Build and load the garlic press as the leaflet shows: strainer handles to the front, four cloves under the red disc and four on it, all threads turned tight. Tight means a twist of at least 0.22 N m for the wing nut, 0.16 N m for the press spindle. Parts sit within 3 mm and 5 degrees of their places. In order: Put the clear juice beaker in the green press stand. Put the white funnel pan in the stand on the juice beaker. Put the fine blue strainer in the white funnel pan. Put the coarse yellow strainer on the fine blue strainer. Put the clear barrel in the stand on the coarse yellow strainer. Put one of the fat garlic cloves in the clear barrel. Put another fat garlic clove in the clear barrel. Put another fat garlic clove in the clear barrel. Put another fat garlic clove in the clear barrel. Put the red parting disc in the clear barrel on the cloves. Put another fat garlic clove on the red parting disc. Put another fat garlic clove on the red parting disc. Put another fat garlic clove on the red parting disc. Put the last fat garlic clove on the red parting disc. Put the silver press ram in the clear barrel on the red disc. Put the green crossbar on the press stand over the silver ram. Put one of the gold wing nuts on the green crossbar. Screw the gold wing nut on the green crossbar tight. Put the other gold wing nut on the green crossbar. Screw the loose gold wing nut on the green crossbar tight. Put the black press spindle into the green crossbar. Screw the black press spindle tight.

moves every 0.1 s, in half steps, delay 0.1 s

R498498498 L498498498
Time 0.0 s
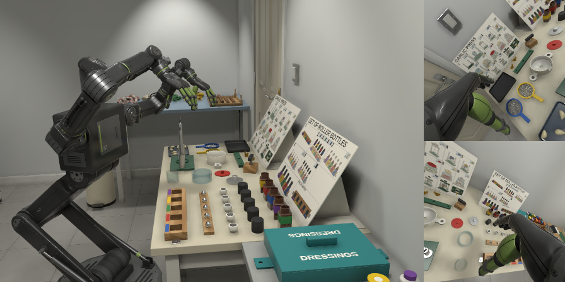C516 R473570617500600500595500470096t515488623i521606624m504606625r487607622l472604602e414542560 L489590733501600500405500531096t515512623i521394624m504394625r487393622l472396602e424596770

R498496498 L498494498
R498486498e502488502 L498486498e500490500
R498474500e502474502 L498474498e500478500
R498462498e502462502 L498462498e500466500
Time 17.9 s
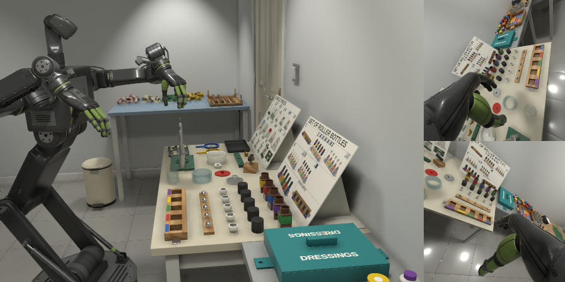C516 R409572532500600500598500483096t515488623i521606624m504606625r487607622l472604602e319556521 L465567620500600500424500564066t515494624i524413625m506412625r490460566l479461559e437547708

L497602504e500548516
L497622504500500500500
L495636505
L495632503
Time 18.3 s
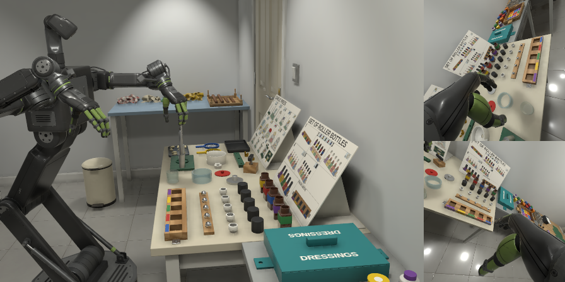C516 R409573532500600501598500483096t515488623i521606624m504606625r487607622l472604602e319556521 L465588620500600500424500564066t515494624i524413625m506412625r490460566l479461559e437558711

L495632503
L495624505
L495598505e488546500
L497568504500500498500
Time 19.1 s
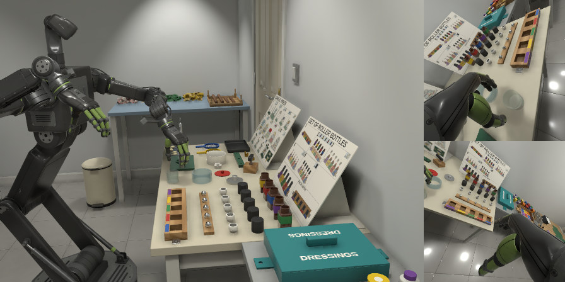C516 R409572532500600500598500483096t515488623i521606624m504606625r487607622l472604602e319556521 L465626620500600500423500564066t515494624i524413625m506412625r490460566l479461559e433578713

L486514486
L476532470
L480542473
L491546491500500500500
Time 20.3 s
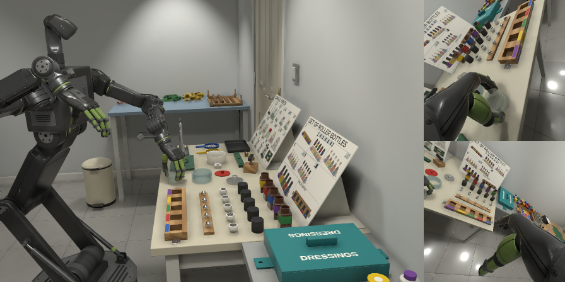C516 R409572532500600500598500483096t515488623i521606624m504606625r487607622l472604602e320556521 L461640615500600500423500564050t515486624i524422625m506421625r490460566l479461559e430586708

Lt500496500i500505500m500505500
Lt500501500i500499500m500505500
Lt500496500i500501500m500501500r500500499
L500498502t500490499i500503500m500503499r500500497l500499498
Lt501483498i499507499m500505498l500500497
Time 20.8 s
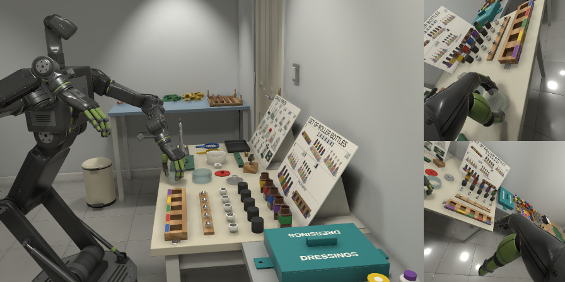C516 R409572532500600500598500483096t515488623i521606624m504606625r487607622l472604602e320556521 L461640615500600500423500564047t515486625i524424625m506425626r490460566l479461559e430586708

Lm500506498r500500497
L498492502t501484498i499509499m500509498r500500497l501500498
L498464502r500500497l501499498e510478500
L500432500r500500497l501499498
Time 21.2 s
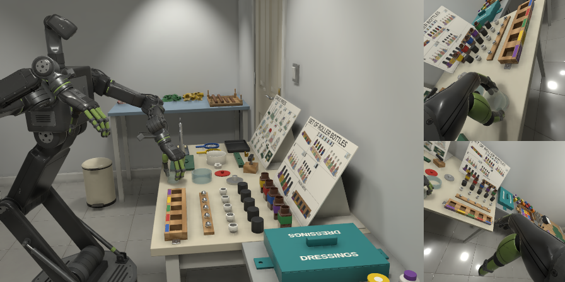C516 R409572532500600500598500483096t515488623i521606624m504606625r487607622l472604602e320556521 L461640615500600500423500564044t515484625i523425625m507425625r490460562l479461556e430586708

L502404500t501484497r500500497l500500498
L502386502
L501376504i499507498r500499497l500500498e520434501
L501376508
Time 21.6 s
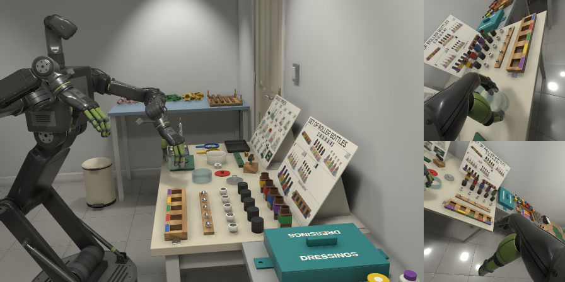C516 R409572532500600501598500483096t515488623i521606624m504606625r487607622l472604602e320556521 L462621615500600500423500564044t515484625i524426626m507425626r490460559l479460554e434577709

L502380525500496502500
L503388545500494502500m499508498r499499499l500499499
L507402576500490500500
L511416603500488500500
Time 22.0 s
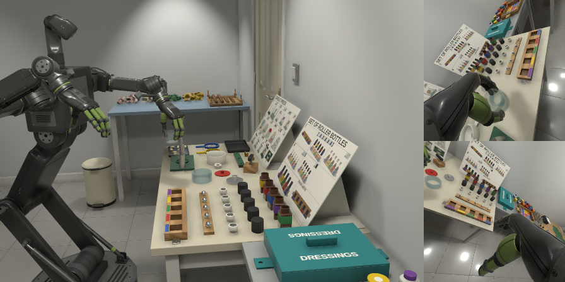C516 R409572532500600501598500483096t515488623i521606624m504606625r487607622l472604602e320556521 L462596620500600500422500563044t515484624i524426625m507425626r490459557l479460552e436564713

L512434621500486500500r500499499l500499499e484464591
L513452629500484500500
L512470635500482502500
L512486633502484502500
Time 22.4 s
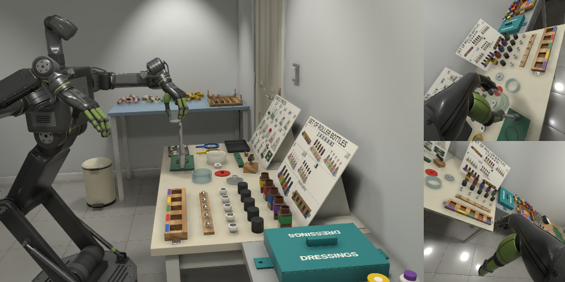C516 R409572533500600501598500483096t515488623i521606624m504606625r487607622l472604602e320557520 L465582645501600500416501554044t515484624i523426625m506425626r490458556l478458551e433557732

L509524611502486502500
L506560580500490500500
L503584547502494500500
L499592522e476534527
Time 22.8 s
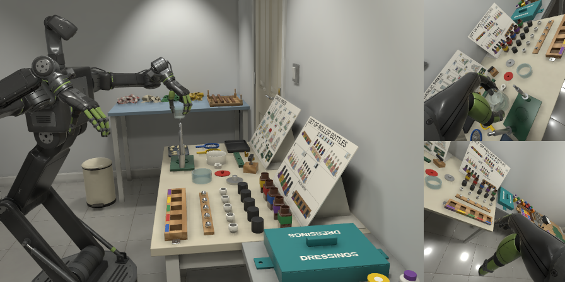C516 R409572533500600500598500483096t515488623i521606624m504606625r487607622l472604602e320557520 L467586668500600499411500545044t515484624i523426625m506425626r490458556l478458551e423560751

L497582508e483528516
L497564504
L497536504
hold
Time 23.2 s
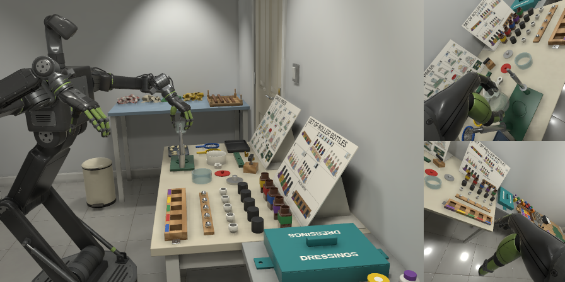C516 R409572532500600500598500483096t515488623i521606624m504606625r487607622l472604602e319556521 L467604671499600500410499544044t515484624i523426625m506425626r490458556l478458551e419567754

L498498502
hold
hold
hold
L494528499502500500500
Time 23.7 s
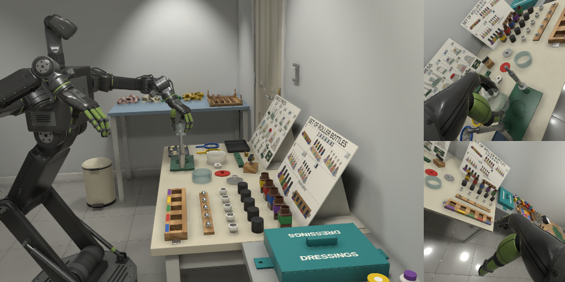C516 R409572532500600500598500483096t515488623i521606624m504606625r487607622l472604602e319556521 L467605671500600500410500544044t515484624i523426625m506425626r490458556l478458551e419568754

L490560497
L490586497502500500500
L494594501
L495584503
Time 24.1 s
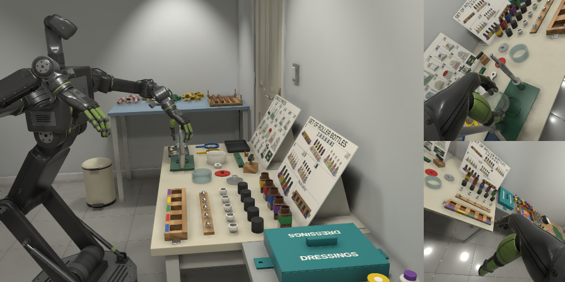C516 R409572532500600500598500483096t515488623i521606624m504606625r487607622l472604602e319556521 L466620670499600502410498544044t515484624i523426625m506425626r490458556l478458551e418573753

L497562504e494520497
L498532502
hold
L498498502
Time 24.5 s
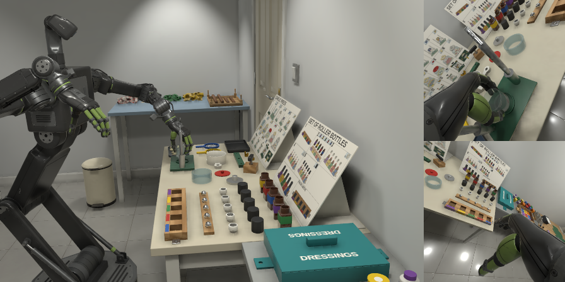C516 R409572532500600500598500483096t515488623i521606624m504606625r487607622l472604602e320556521 L466631670499600502410499544044t515484624i523426625m506425626r490458556l478458551e417578753

hold
Lt500484497r500499500
L500506500502500502500
L500514500
L498516500
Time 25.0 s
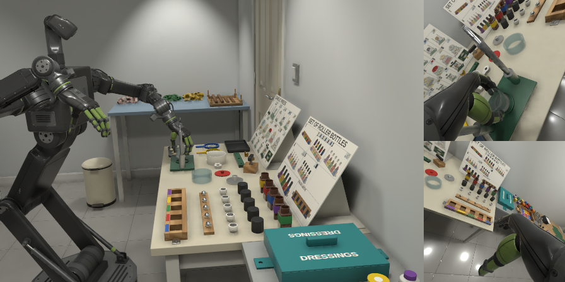C516 R409572532500600500598500483096t515488623i521606624m504606625r487607622l472604602e320556520 L466632670498600502410497544044t515484624i523426625m506425626r490457556l478458551e417578752

L498514502t500488498i500506499m500506498
L498510502t500496500i500502500m500502500
Lt500501500i500499500m500499500
Lt500503500i500496500m500497500
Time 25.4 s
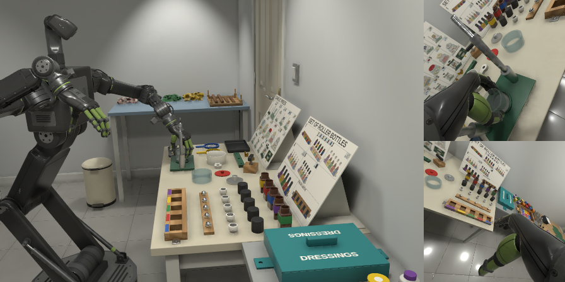C516 R409572532500600500598500483096t515488623i521606624m504606625r487607622l472604602e320556521 L466635669498600502410497544045t514485624i524425625m506425626r490457556l478458551e417580752

Lt500504500i500495500m500495500
Lt500509500i500490500m500489500r500502503l500501504
Lt500506500i500492500m500492500r500503504l500501503
Lr500502506l501502506
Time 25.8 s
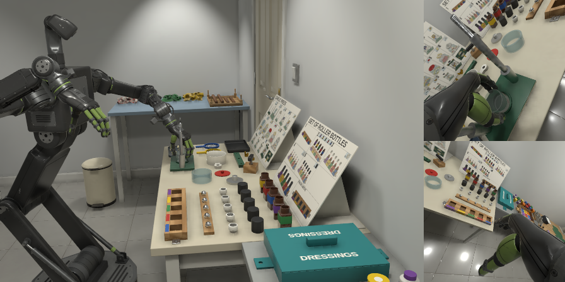C516 R409572532500600500598500483096t515488623i521606624m504606625r487607622l472604602e320556521 L466635669498600502410497544060t514491624i524417625m506416626r490458558l478459553e417580752

L498494502t501500500l500501503
L498472502l500500503
L500444502r500500502l500500502
L502416500r500500502
